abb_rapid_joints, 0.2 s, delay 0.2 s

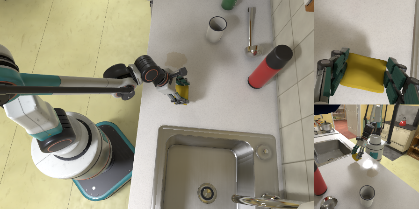R joints 11 6 140 -19 61 -142, 523 -167 964, 43 -38 -82, -69 -73 -2, 71. Torso joints 47. Camera 207 -381 1897, 20 25 -95, 77 -64 0
MoveAbsJ [10.7,6.2,140.4,-19.4,60.5,-141.8], vmax, fine, tool0;
g_MoveTo 71.4;
Set_torso [46.9];

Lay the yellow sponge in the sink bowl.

MoveAbsJ [22.2,5.8,139.3,-18.4,61.9,-143.5], vmax, fine, tool0;
g_MoveTo 70.8;
